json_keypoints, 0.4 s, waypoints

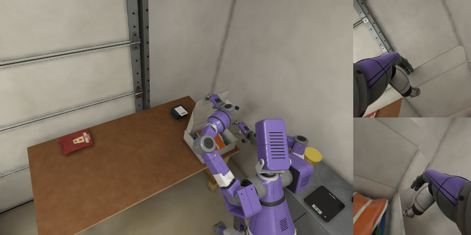R 577 -211 201, 61 6 -79, 78 -18 59, 64, tips 15 7 124, 21 86 125, 4 86 125, -12 86 122. L 661 10 464, 56 -9 -83, -83 -8 -55, 51, tips 15 -15 124, 21 -80 125, 4 -81 125, -13 -81 122. Base. Camera -205 756 1390, 62 -35 -70, -42 -91 8
{"right": {"points": [503.7, -218.2, 295.7, 544.1, -203.8, 175.9, 610.1, -218.7, 225.9], "thumb": [14.6, 6.9, 124.4], "index": [20.8, 85.7, 125.2], "middle": [4.2, 86.3, 125.5], "ring": [-12.3, 86.4, 122.0]}, "left": {"points": [594.8, 21.3, 563.6, 632.1, 7.7, 445.0, 690.9, 13.3, 483.9], "thumb": [15.1, -14.6, 124.3], "index": [20.6, -80.0, 125.0], "middle": [3.9, -80.6, 125.5], "ring": [-12.6, -81.5, 121.9]}, "base": [0.0, 0.0, 0.000]}

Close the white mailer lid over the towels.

{"right": {"points": [503.9, -218.2, 295.0, 544.3, -203.7, 175.3, 610.0, -218.5, 225.1], "thumb": [14.7, 6.9, 124.4], "index": [21.5, 85.5, 125.4], "middle": [4.2, 86.5, 125.5], "ring": [-12.3, 86.6, 122.1]}, "left": {"points": [650.0, 14.3, 554.0, 692.4, 0.4, 438.9, 741.1, 5.3, 471.1], "thumb": [15.2, -19.4, 124.3], "index": [20.6, -74.1, 125.0], "middle": [3.9, -73.8, 125.5], "ring": [-12.5, -74.4, 121.9]}, "base": [-0.3, -0.1, 0.000]}
